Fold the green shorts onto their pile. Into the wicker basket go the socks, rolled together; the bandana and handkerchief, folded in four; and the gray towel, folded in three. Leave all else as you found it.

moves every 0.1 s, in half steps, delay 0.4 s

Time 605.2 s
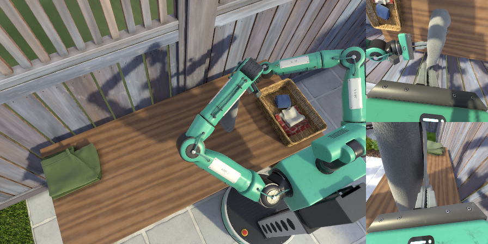C564 R560791432420547463445470578003e690729442 L562745419499593538406512467003e509734334

hold
L504498497507504504500
L504498497515506505500
L501500498522508509500
R502498496 L501500498528512512500
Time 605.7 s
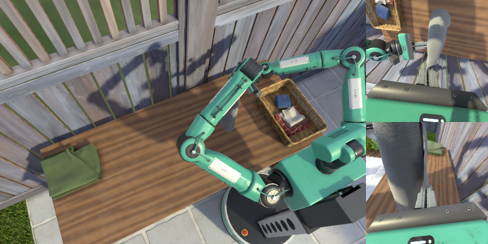C564 R560791432420547463445470578003e690729442 L562745419499593538406512467003e509734334

L503498499532514512500
L503498499534512513500
L501500498534512513500e478524464
L503500499532514512500
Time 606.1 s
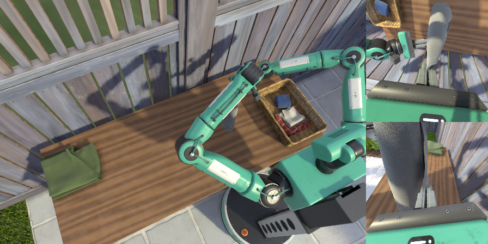C564 R560791432420547462445470578003e690729442 L562746419496587549404511473003e506736330

L503498499532516512500
L503498499533516510500
L503498499531516509500
L503500499530516511500
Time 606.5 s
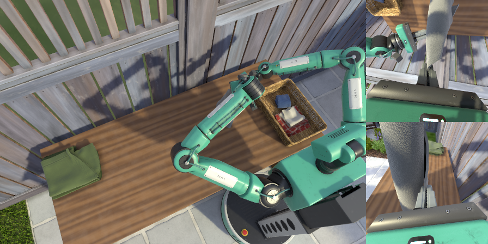C564 R560791432420547462445470578003e690728442 L562746419495573569402507484003e501741322

L503500499532516512500
L503500499532518512500
L504498497530518511500e486538461
L504498497529518513500
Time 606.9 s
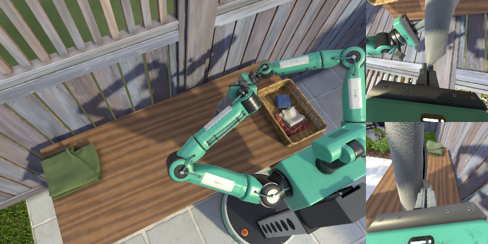C564 R560791432420547463445470578003e690729442 L562746419499554584400502497003e497749315

L503498499531518514500
L503500499531518514500
L504500500529518514500
L504500500529518514500
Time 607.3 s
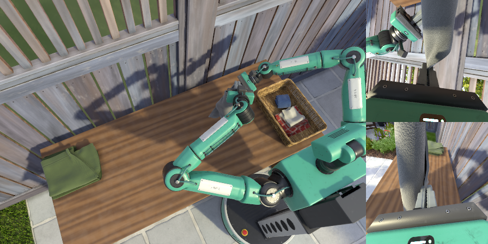C564 R560791432420547463445470578003e690729442 L562746419506534594401493509003e494757307

L504498500528518516500
L503498499527518518500
L503498499526518520500
L503500499526518520500
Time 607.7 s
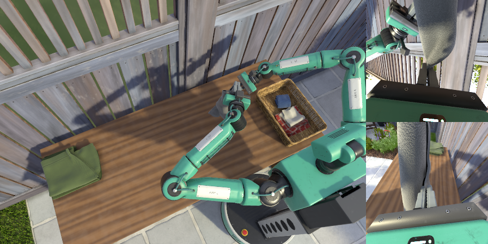C564 R560791432420547463445470578003e690729442 L562746419516514598404480518003e492765301

L503500499527518522500
L503500499524518523500
L503500499523516525500
L503498499522516527500
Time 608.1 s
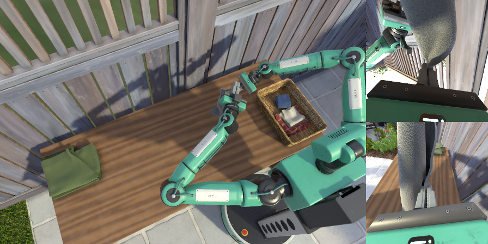C564 R560791431420547463445470578003e690729442 L562746419528498596410463525003e491772296

L505498498522516527500
L504498500520514526500
L504500500520514528500
L503498499519514530500e502480501
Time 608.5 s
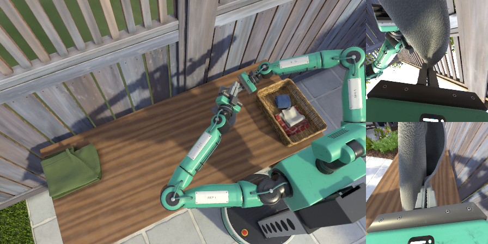C564 R560791432420547463445470578003e690729442 L562747419540487591422444527003e491774293

L504498497518514531500
L503500499516514530500
L503498499516514530500
L504500500516512530500
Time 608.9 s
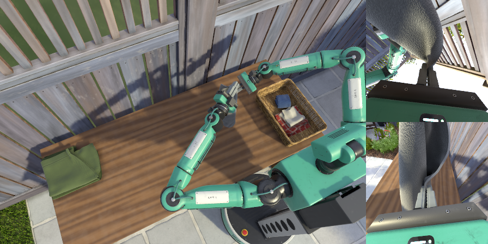C564 R560791432420547463445470578003e690729442 L562747419553483583438426525003e491771292

L504498500516512530500
L504498500515512532500
L504498500515512532500
L505498498513512531500
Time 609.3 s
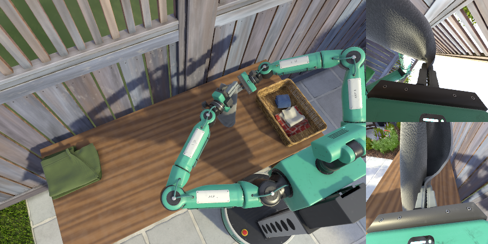C564 R560791432420547463445470578003e690729442 L562747419564487576458412520003e492768293

L503498499512512533500
L503498499511512535500
L504498497511512535500
L505500498512510533500
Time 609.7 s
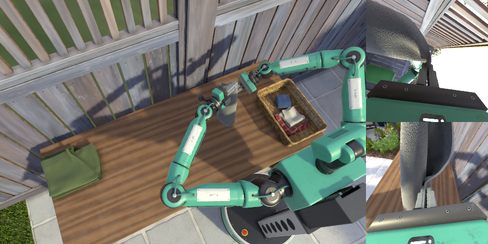C564 R560791432420547463445470578003e690729442 L562748420573494568481403513003e492765295

L504498500512510533500
L503498499510512534500
L503498499509512536500
L505500498509510536500e507468517
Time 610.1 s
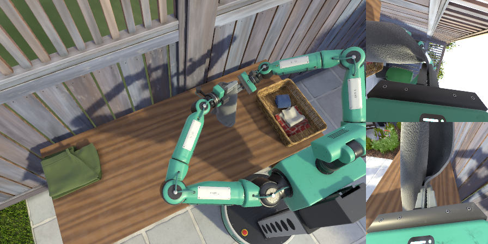C564 R560791432420547463445470578003e690729442 L562748419578508562506400505003e493761298

L505498498509510536500
L505498498509510536500
L503498499507510535500
L503498499507508535500
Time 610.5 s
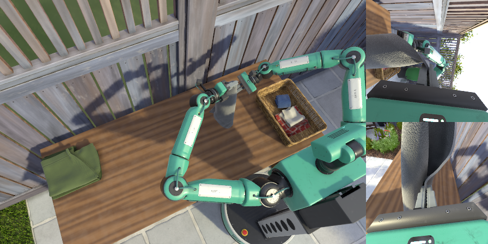C564 R560791432420547463445470578003e690729442 L561748420579523557530405496003e494756301

L503498499506508537500
L505498498506508537500e513464518
L505498498504508536500
L504500500503508538500
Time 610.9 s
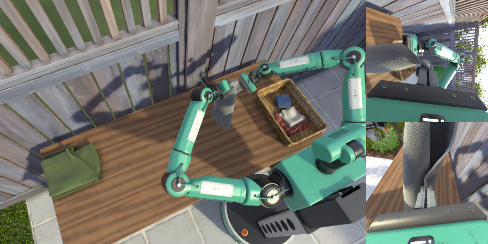C564 R560791432420547463445470578003e690728442 L561748419575539553553416488003e495750304

L503500499503508538500
L503498499504508536500
L503498499502508537500e519462516
L505498498502506537500
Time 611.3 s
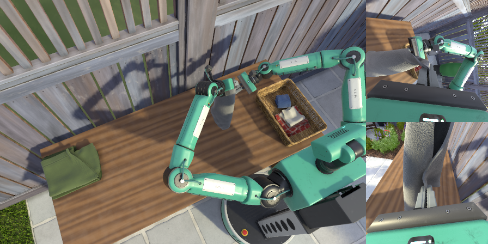C564 R560791431420547463445470578003e690728442 L561748419566556550572433481003e498743307

L505500498502506537500
L504500500501506538500
L503498499501506538500e524460514
L503498499502504537500
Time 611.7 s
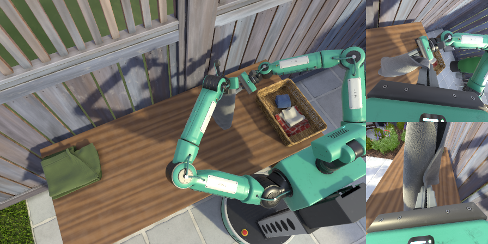C564 R560791432420547463445470578003e690729442 L561749420552571548585454475003e502735310

L504500497502504537500
L504500497501504538500
L503500499499502538500e530460515
L503498499500502536500
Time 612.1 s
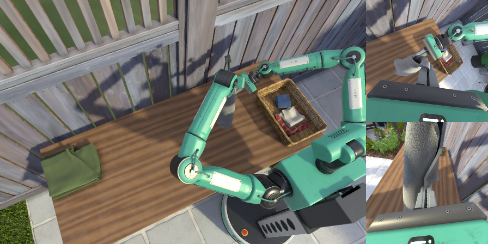C564 R560791432420547463445470578003e690728442 L561749420536581547593476471003e505730312

L503496499500502531500
L503498499500502522500
L503498499499500511500
hold
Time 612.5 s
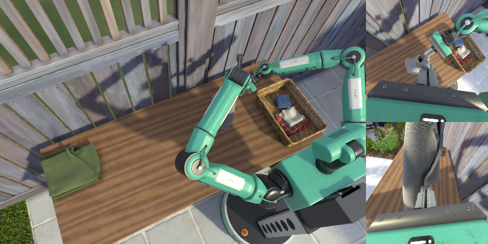C564 R560791432420547463445470578003e690728442 L561749420514587546595501469003e511722314

hold
hold
hold
L505498498
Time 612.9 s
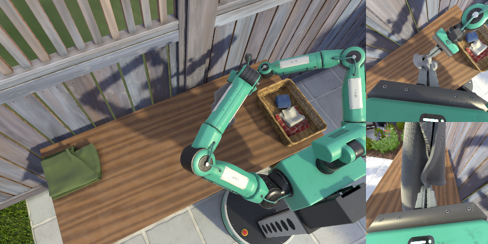C564 R560791432420547463445470578003e690729442 L561749420500589546593516468003e515717316

hold
hold
hold
L504498497
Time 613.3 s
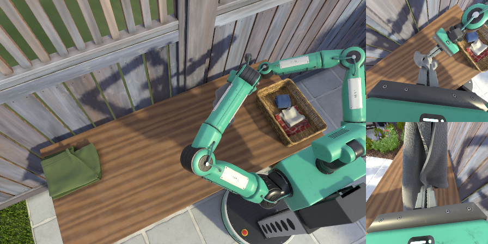C564 R560791432420547463445470578003e690729442 L561749420500589546593516468003e515717316

hold
hold
hold
hold
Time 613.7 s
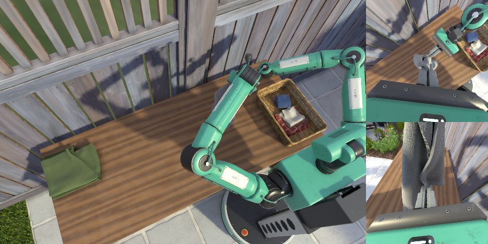C564 R560791432420547463445470578003e690728442 L562749420500589546593516468003e515717316

hold
hold
hold
hold
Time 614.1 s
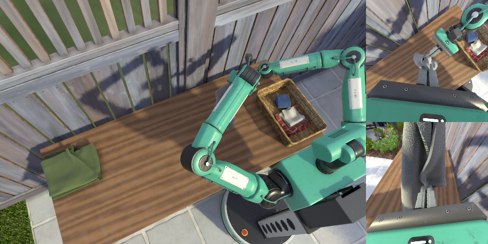C564 R560791432420547463445470578003e690728442 L562749420500589546593516468003e515717316

hold
hold
hold
hold
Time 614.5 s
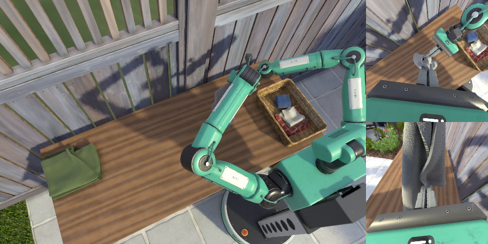C564 R560791432420547463445470578003e690728442 L562749420500589546593516468003e515717316

hold
hold
hold
hold
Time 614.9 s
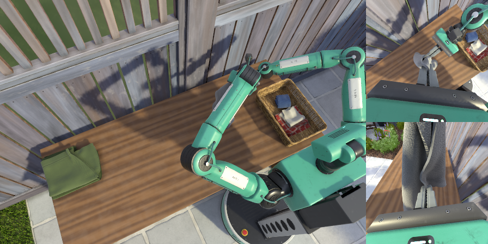C564 R560791432420547463445470578003e690729442 L562749420500589546593516468003e515717316

hold
hold
hold
hold
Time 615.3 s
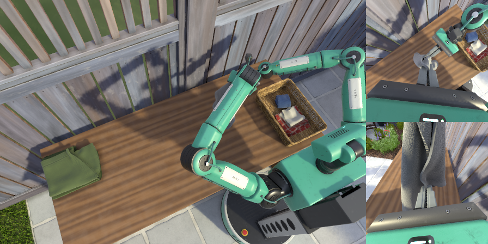C564 R560791432420547463445470578003e690728442 L562749420500589546593516468003e515717316

hold
hold
hold
hold
